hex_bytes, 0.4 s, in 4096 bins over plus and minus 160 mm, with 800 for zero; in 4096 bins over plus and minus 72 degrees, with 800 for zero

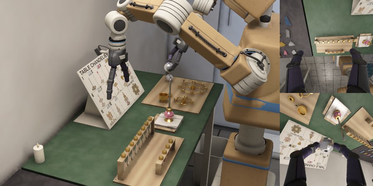R 133 676 1590, -45 89 -6, 14 1 -99, 37, tips 0 -28 145, 0 26 146. L -76 600 1225, 0 100 0, 38 0 93, 126, tips 0 75 146, 0 -74 147. Base. Camera 934, 0 45 89, 100 0 0

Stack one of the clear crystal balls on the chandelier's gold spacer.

7C9A917DB800800800D378008008008008008008017F28047FD800800000800800800800800800800800800
